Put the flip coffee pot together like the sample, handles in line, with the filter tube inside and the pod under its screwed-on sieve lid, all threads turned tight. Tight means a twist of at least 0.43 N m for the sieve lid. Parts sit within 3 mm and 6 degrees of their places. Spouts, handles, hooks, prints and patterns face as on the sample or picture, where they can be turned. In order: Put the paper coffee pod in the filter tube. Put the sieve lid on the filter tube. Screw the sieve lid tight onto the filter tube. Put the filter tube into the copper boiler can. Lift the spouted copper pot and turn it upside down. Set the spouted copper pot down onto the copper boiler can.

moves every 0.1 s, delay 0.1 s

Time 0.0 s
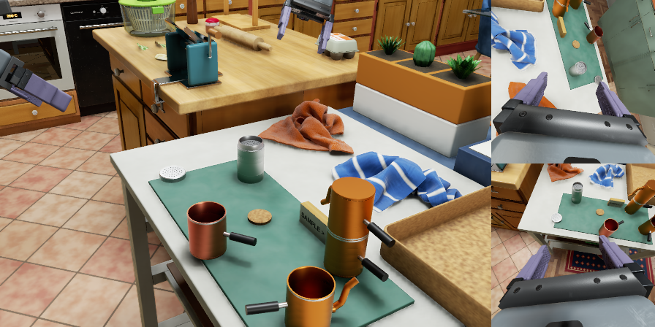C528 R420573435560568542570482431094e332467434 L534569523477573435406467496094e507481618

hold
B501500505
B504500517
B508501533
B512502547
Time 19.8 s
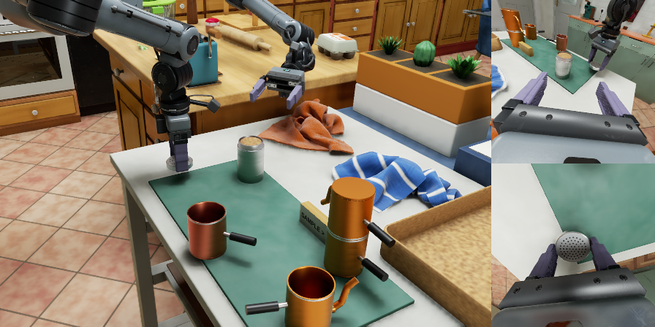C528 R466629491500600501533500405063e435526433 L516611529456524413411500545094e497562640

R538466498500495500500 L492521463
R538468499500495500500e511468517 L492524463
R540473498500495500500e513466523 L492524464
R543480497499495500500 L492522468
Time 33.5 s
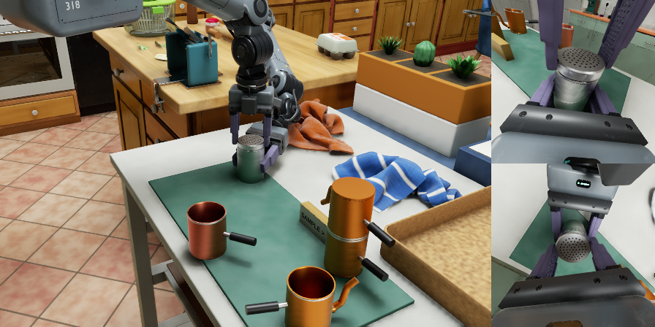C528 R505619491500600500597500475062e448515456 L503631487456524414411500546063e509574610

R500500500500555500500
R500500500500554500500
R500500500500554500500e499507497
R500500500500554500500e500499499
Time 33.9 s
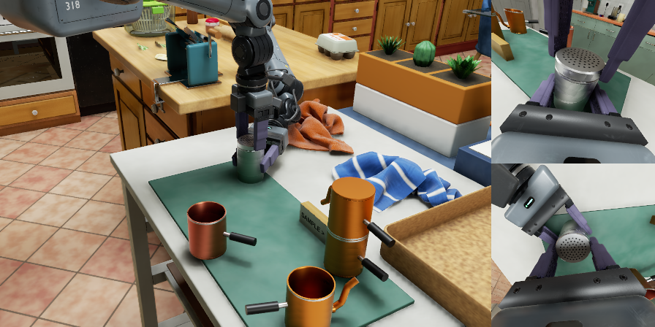C528 R505619490500600500546500411062e448522453 L503631487456524414411500546063e509574610

R500499500500554500500e500499499
R500499500500554500500e500499499
R501499500500554500500e500501499
R501499500500554500500e499501500
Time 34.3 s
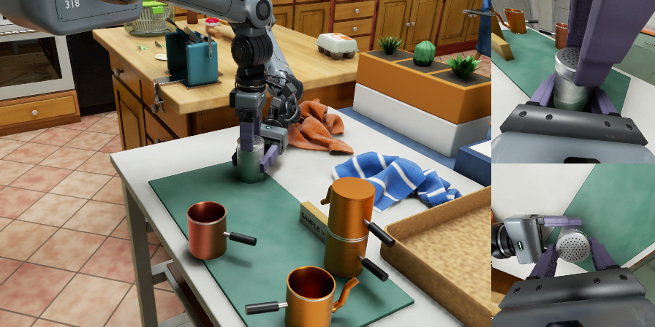C528 R505619490500600500455500410062e447523453 L503631487456524414411500546063e509574610

R500499501500554500500e501498502
R500499500500554500500e500499501 Le500501501
R501500500500554500500e500500499
R499499501500554501500e501500499
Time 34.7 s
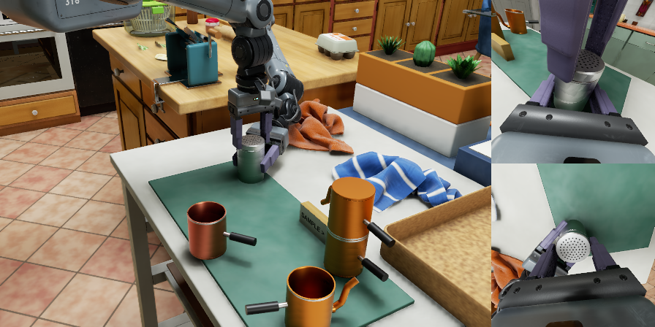C528 R505619490500600500404500473062e447522453 L503631487456524414411500546063e508574610

R499499501500554501500e501499501
R500499501500554501500e501499502
R500499500500553500500e500498500
R500499500500550500500e500500499
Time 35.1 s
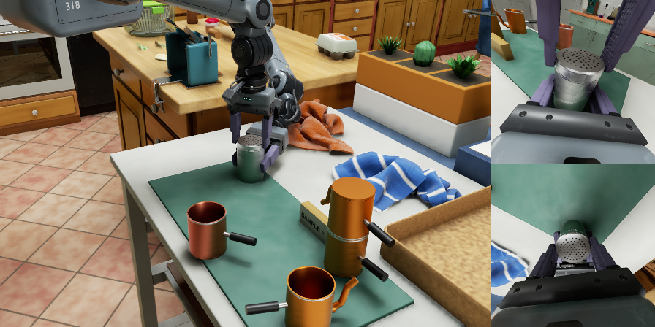C528 R505619491500600500414500552062e448522453 L503631488455524414411500546063e509574610

R501499500500543501500e501502501
R501499500500528500500 Le499500503
R501499499500513500500
hold
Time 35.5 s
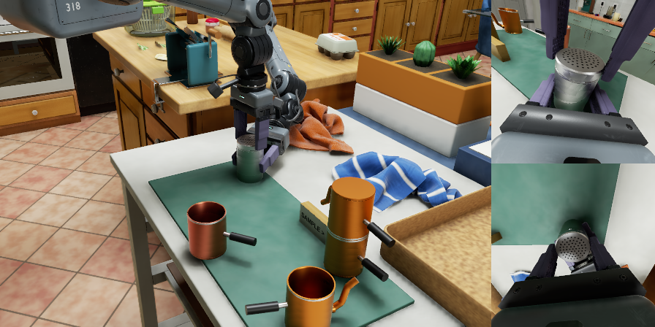C528 R504619491500600500439500579063e448522453 L503631488452524416413500550063e510574609

hold
L501501499501495499523
hold
hold
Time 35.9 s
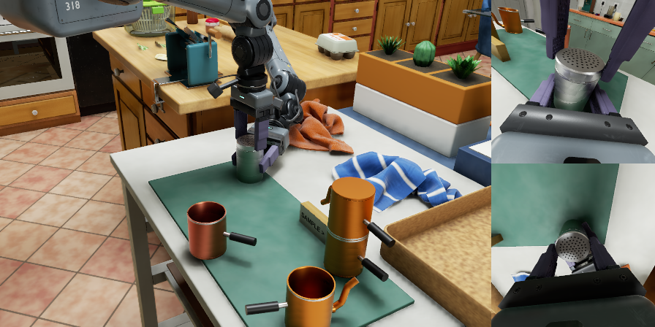C528 R505619490500600500441500580063e448522453 L503632487453525415413500549070e510573609

hold
hold
L501499500
R499498500 L501499501
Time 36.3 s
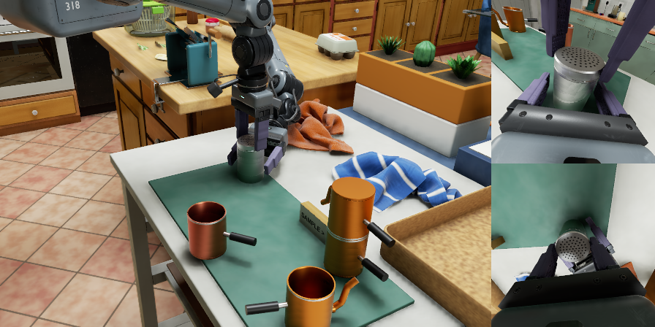C528 R505619491500600500443500582063e448523453 L503632487456525414411500546086e509574610

R499492500500498500500 L504498506
R500484500500496500500e499484499 L507496513
R501471499500492500500e497469499 L514492525
R499461496500489500500e494466496 L518489533500500501508
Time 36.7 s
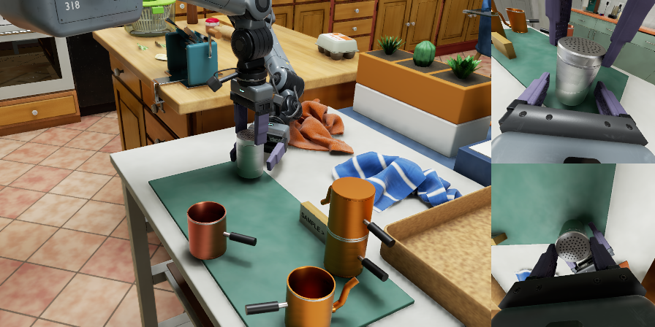C528 R504611490500600500437500578063e447515453 L506630494456525414411500545086e509570615

R496463485500487500500e489472487 L516484531503501504500
R491472473500486500500e486478481 L512479523506502506500
R488481462500487500500e481482474 L507475513509502508500
R486487455500487500500e479486472 L504472507512503510500
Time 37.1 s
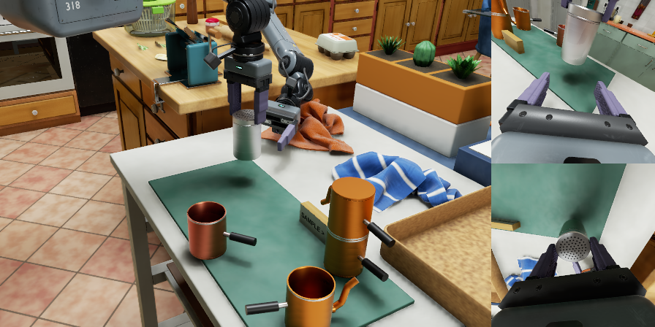C528 R502599482500600500424500565063e443507448 L512622504453528416412491547091e510564622

R485489453500487500500e476485472 L502471504513503511500
R485489453500487500500 L503470504512503512500
R485490453500487500500 L502471505512503512500
R485492453499486500500 L502470505513504511500
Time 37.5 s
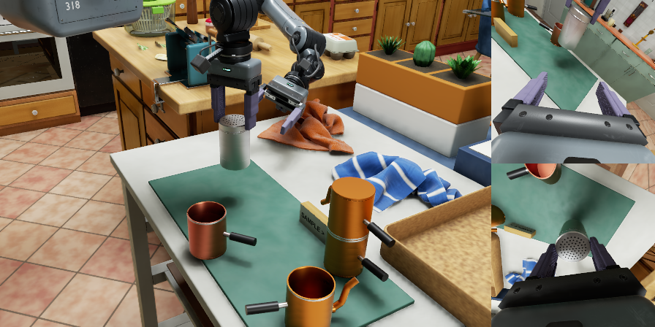C528 R494594458500600500411500546063e429499432 L513608507443534425419464546094e515555622

R485494453499486500500 L503470504513504511500
R486497452500487500500 L503470504512503512500
R486499453500488500500 L502471504512503511500
R486499458500488500500e482494489 L501474504511503510500
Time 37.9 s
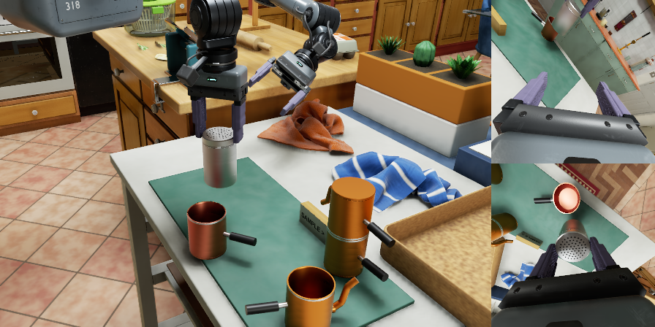C528 R488592437501600500404501527063e419497424 L514594509433537435429442540094e519549618

R490499470500491500500 L501481503508502507500
R495499483499495500500 L501489502505501504500
R497500492 L501495501502501503500
R499500496500499500500 L500497500
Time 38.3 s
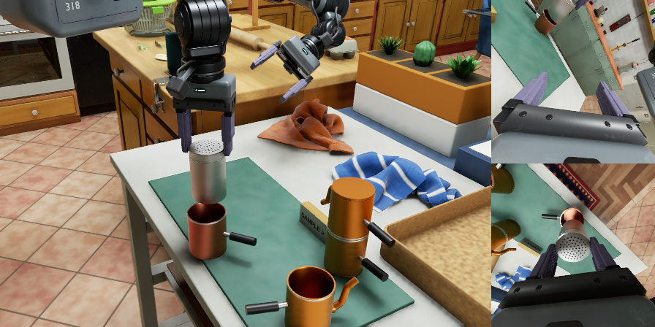C528 R485592428500600500402500518063e415496422 L514588510429537440435433536094e521547615

hold
R500500499
L500500500501500500500
hold
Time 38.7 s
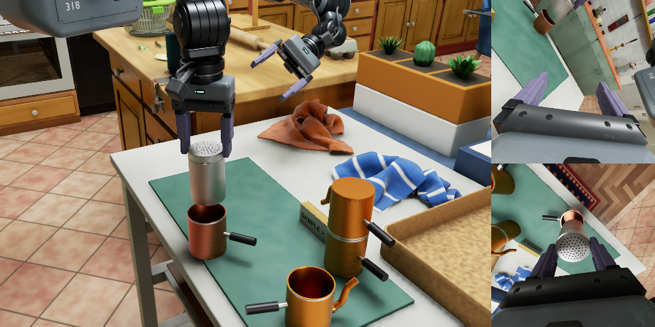C528 R485593427500600500401500517063e415496422 L514588510429537440435433536094e521547615

R500499500
hold
hold
R500502497
R499506494
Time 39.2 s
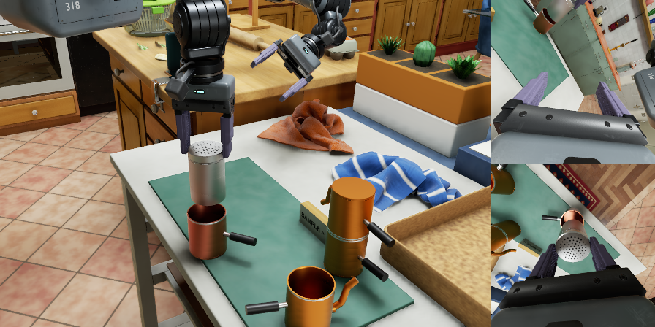C528 R485593427500600500402500517063e415496421 L514588510429537440435433536094e521547615

R499511492499500501500
R499514492
R500514496
R500514498
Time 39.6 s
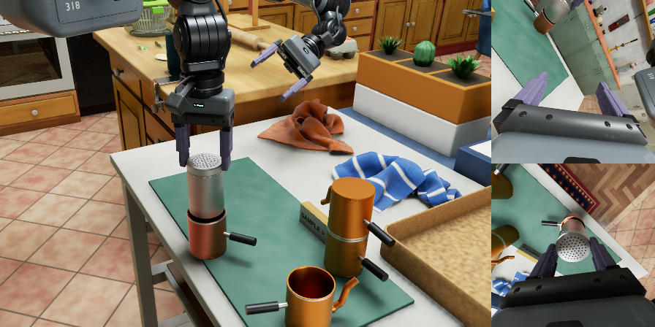C528 R484599424500600499402500517063e416499421 L514588510429537440435433536094e521547615

R500517499
R500521500
R500525500
R500527500
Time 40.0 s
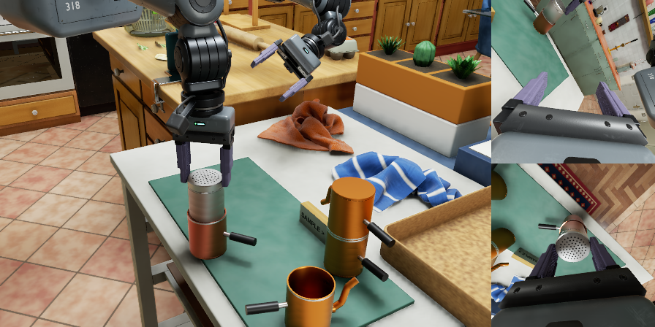C528 R484608424500600499402500517063e418505420 L514588510429537440435433536094e521547615

R499526500e503520497
R499523500e502519497
R500519500
R500514500
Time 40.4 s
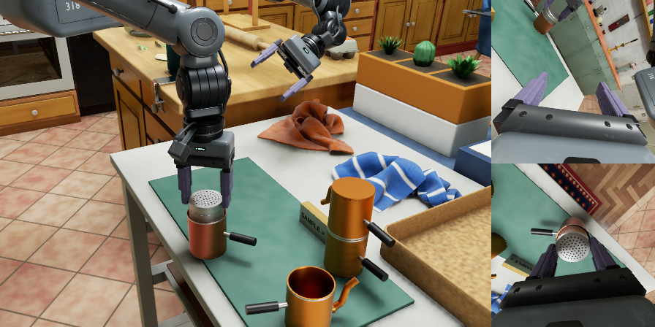C528 R484618424500600499402500517063e419512419 L514588510429537440435433536094e521547615

R500509500
R499511500
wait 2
R499504500 L500500501
R499499500500503500500
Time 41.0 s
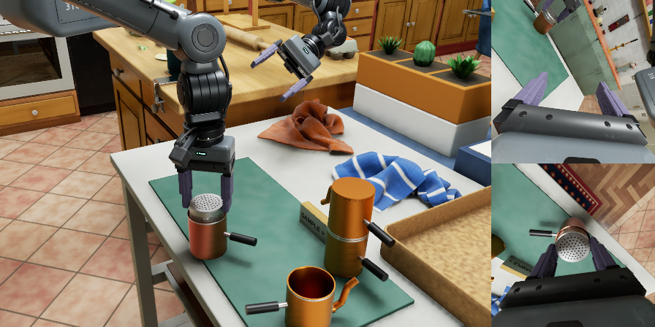C528 R484618424500600499402500517063e419513419 L514588510429537440435433536094e521547615

R500497500500519500500
R500497500500535500500
R500497500500540500500
R501498499500537500500
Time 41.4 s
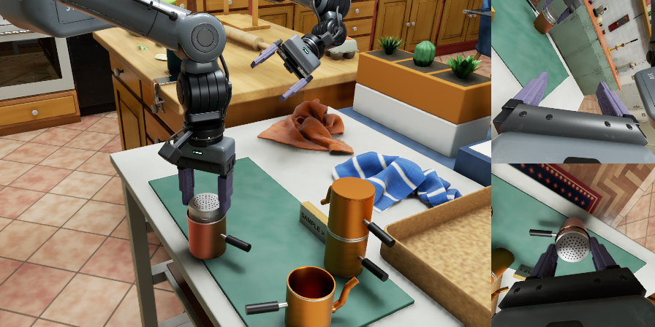C528 R484618424499600499414500551063e418516418 L514588510429537440435433536094e521547615

R501501499500522500500e499504499
R501503500500507500518
R500502501500501500500 L500500500
hold
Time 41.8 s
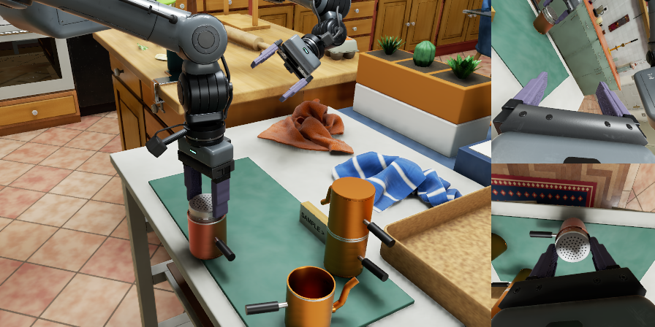C528 R484618424499600499432500573063e418517418 L514588510429537440435433536094e521548615

R499502500
hold
hold
R500499500
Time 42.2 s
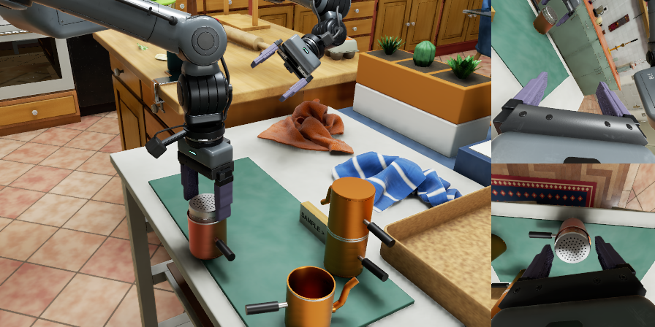C528 R484618424499600500431500573081e418518418 L514588510429537440435433536094e521548615

R500494500 L499498497502500502500
R500488500 L499496493504499504500
R501486500 L498493487507498506500
R501487500500497500500 L497490483511498509500
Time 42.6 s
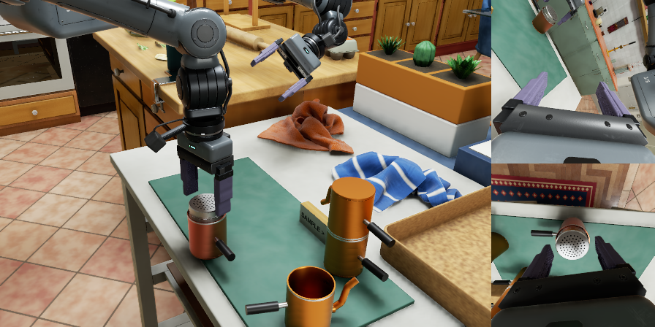C528 R484614424500600499431500573081e417515418 L514586507428537442439427530094e522548611

R500492500500481500500 L497488481513497511500
R500497500500463500500e503486504 L497488480514497512500
R500500501500452501500 L496488480514497512500
R500500500500448501500 L496488479513497511500e505493478
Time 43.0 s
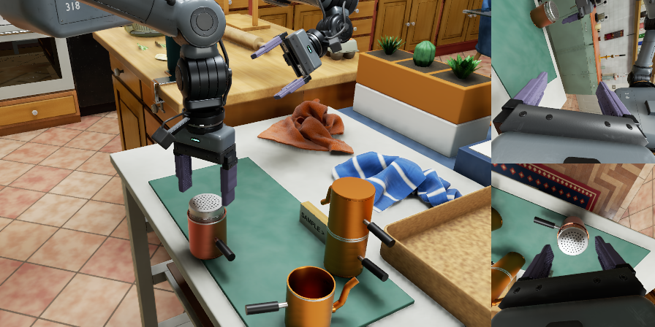C528 R484612424499600499405500531081e418510419 L512581498423535446453413511094e525548600

R500501499500447500500e501494502 L496488479513497511500e506490479
R500500500501447500500 L497487479514497512500e504490478
R499500500501451501500e499501499 L497487479514497512500e502493477
R501499499500459500514 L496487480513497511500e502494478
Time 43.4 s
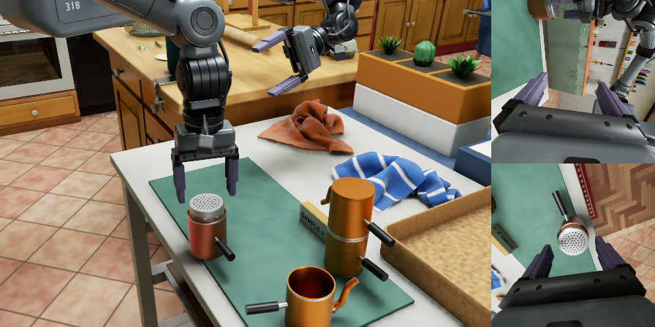C528 R484612424499600499408499462081e419507420 L511576490420532449467406492094e527545593

R504501495498476498500 L496487480513497511500e502494478
R509501490497490496500 L497487479513497512500e500492479
R518501481495494493500e499506498 L497487479513496512500e501494480
R526501473492494490500e498512496 L497487479513496511500e501495480
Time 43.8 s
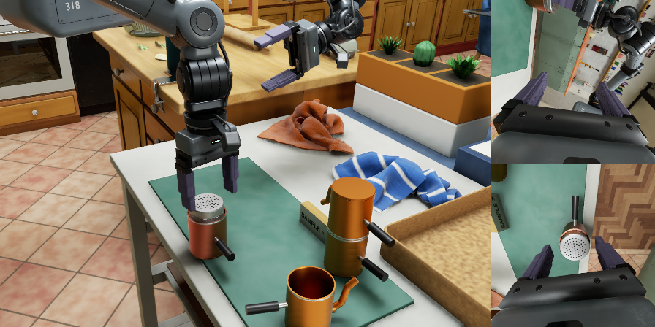C528 R489612419506600495426501433094e419508420 L509569479417527451488406469094e527541580

R528502469491494489500e498512496 L496488479514497511500e499493479
R529502467490493488500 L496487479514497512500
R530501467490492488500 L497487479513497512500
R531501468490492488500 L497487479513497511500
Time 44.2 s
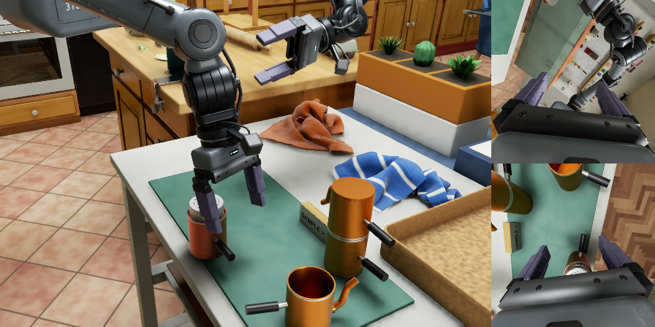C528 R500613406522596484433503426094e419512419 L508564471415522452504413452094e527539573

R531501468490492487500e498515496 L497487480513497511500e497494480
R531501469491492487500e495522494 L497489482512497510500e497495484
R530500468491493487500e497522496 L498492487508498507500
R530500468490493487500e499521498 L499495491505499505500
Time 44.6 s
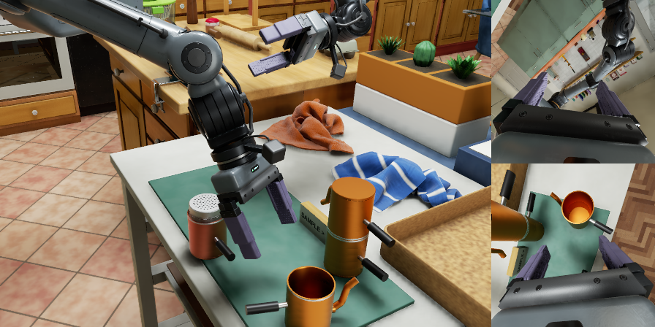C528 R516614390544586473444503417094e418521418 L506559462414517453520426436094e525536562

R529500469490493488500e503519502 L500498496
R527500472491493489500e505518504 L499499499501499501500
R520500481494494491500e504514503 L500499500
R512500489496497494500
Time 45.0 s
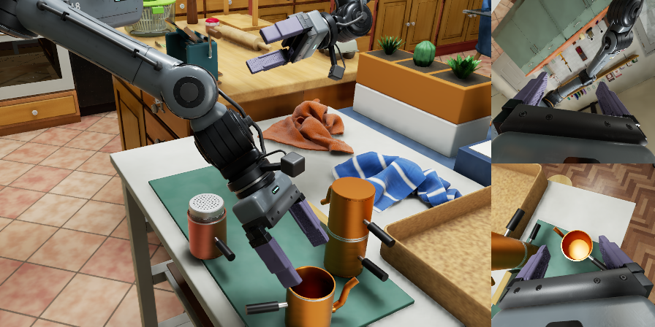C528 R527614379559574469453500412094e420529419 L506558461414516452523428434094e525537561

R506500494498499497500
R502500498
R501500500
hold
hold
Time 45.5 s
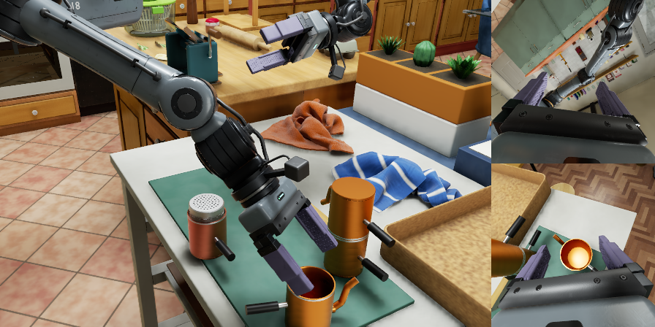C528 R528614377561572468454500411094e421530420 L506558461414516452523428434094e525537561

hold
R501505499
R502511498500499499494
R504520499
R504527498e509526512
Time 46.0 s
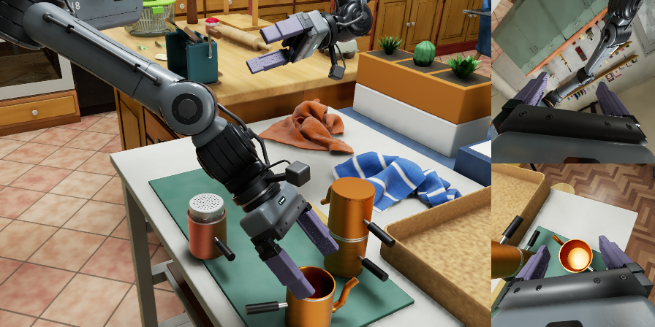C528 R529617376562572468454500411094e422534421 L506558461414516452523428435094e525537561

R504525498e508526513
R503519499
R502511499
R501505499
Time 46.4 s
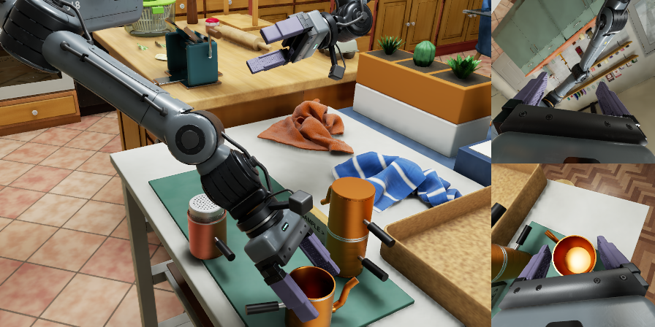C528 R531626376562572469455500411088e425542426 L506558461414516452523428434094e525537561

R500502499
hold
R500501500
R500500500499500500471
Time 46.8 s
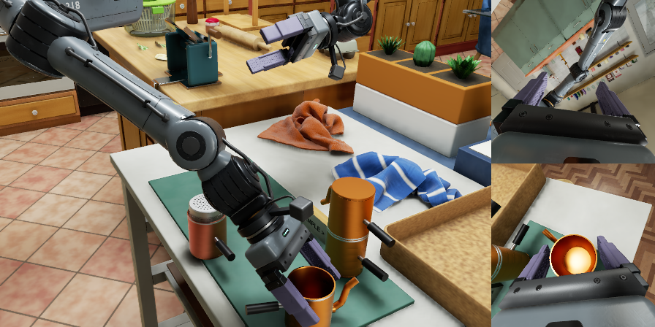C528 R531628376562572468454500411088e426544427 L506558461414516452523428434094e525537561

hold
R500500500
hold
hold
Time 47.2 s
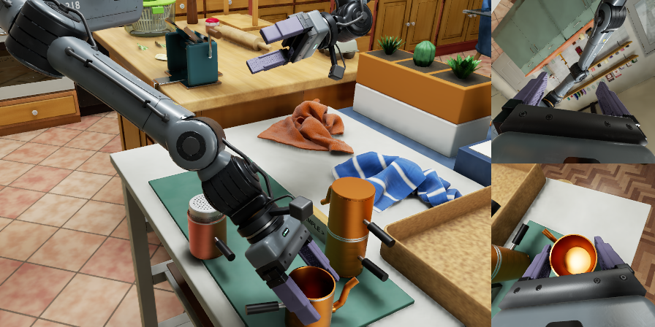C528 R531628376562571468454500411074e426544427 L506558461414516452523428435094e525537561

hold
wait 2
R500493500
R500485500501500499500
R501473500500499495500
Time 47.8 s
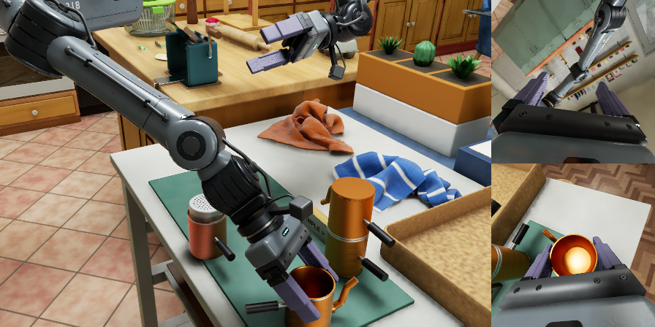C528 R531626376562571468455500411073e425541425 L506558461414516452523428434094e525537561

R500466503500497491500
R496469510500495488500
R492475517501493485500
R489479522501493483500
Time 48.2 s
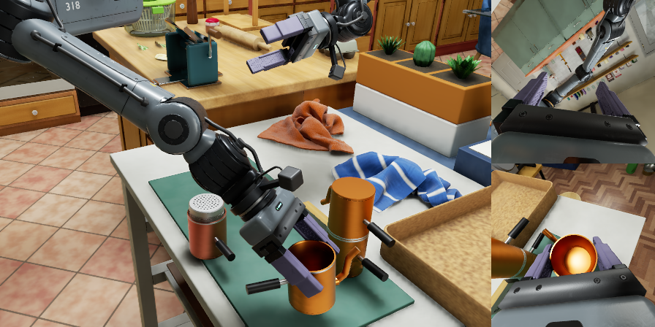C528 R530613379574561472460506409073e411534414 L506558461414516452523428435094e525537561

R488479523501493483500
R488480524500493483500
R487480525500493483500
R486481526501493483500
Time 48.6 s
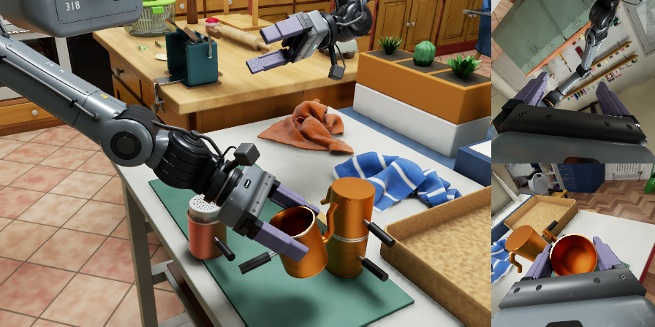C528 R524604390590540481473516405073e396536407 L506558461414516452523428435094e525537561

R487480524501494483500e480508496
R487480524500494483500e484509498
R487479525500493483500e486512499
R485480525501493483500e488513499
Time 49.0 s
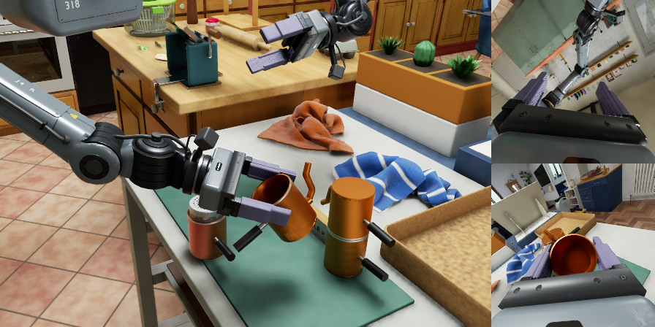C528 R519596400598519489485522404073e389539406 L506558461414516452523428435094e525536561

R485479524501493483500
R485479524500493483500
R485478525500494482500
R484480525501494482500
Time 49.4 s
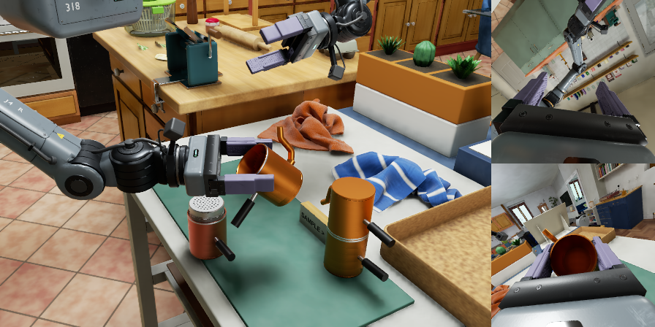C528 R511586412600490501503524403073e384546407 L506558461414516452523428434094e525537561

R484480525501493483500
R484479524500493483500
R484479524500494483500
R484480525501494483500
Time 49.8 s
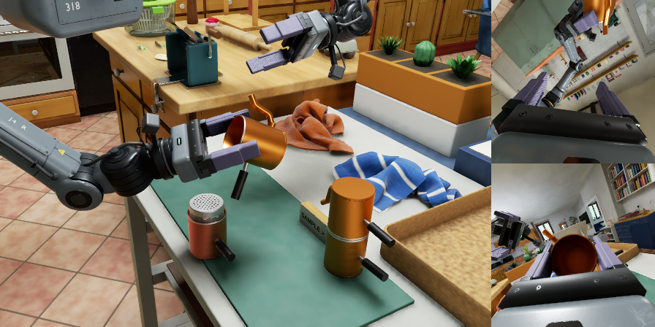C528 R504578422594468509517523404073e383552408 L506558461414516452523428434094e525537561

R483480526501493483500e499523510
R483480525500493483500e495527512
R482480524500494483500e496527513
R482481524500494483500e498526514
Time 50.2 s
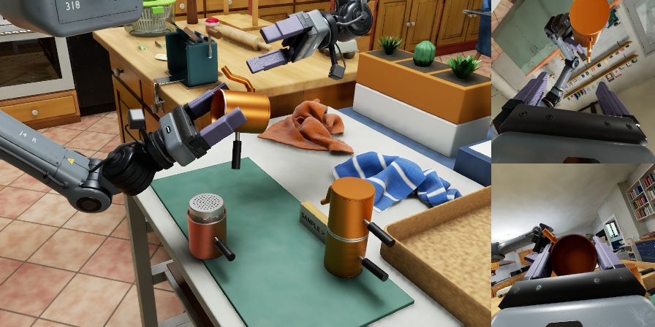C528 R495568434580443519533516407073e382564413 L506558461414516452523428435094e525537561

R482481524501493483500e499526515
R482481523501493484500e500526516
R483483521500494485500e500523516 L500500500
R488488515500496489500e501517513
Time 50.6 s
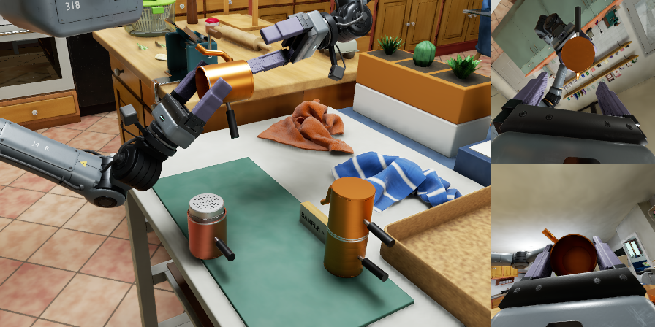C528 R487560445561425525545507411073e381575420 L506558461414516452523428434094e525537561

R493493509500498493500e501511508
R497495505500499496500e500507505
R499497502e499504503
hold
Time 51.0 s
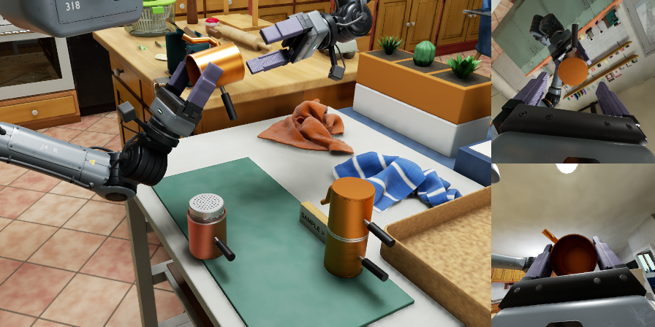C528 R484557449552419527549502413073e381578423 L506558461414516452523428434094e525537561

hold
L495502497
L489503493
L479505487500501501500
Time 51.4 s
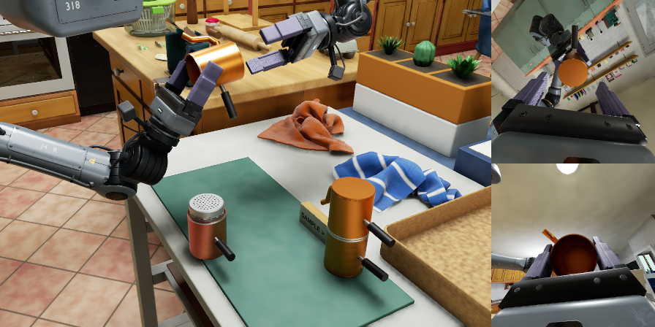C528 R484557449552419527549503413073e381578423 L505558460414516452523428434094e524538561

L472507483500501501492
L473506484
L478504488
L487502493
